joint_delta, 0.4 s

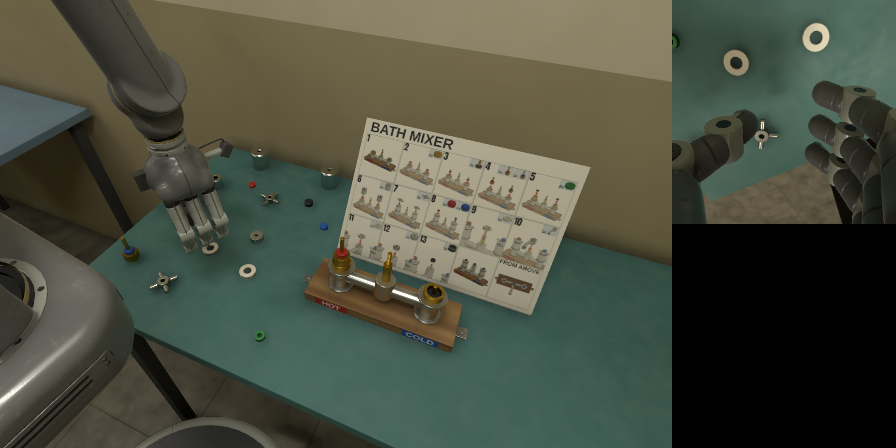R joints -32 29 -14 138 19 18 107, 392 112 144, 0 -1 -100, -41 -91 1, 42, tips 0 -34 175, 30 31 178, 0 32 178, -30 32 178. Torso joints 907. Camera 72 -367 661, 62 34 -70, 49 -87 1

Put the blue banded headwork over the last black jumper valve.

R415519551492455475449501t500500500i500500500m500500500r500500500
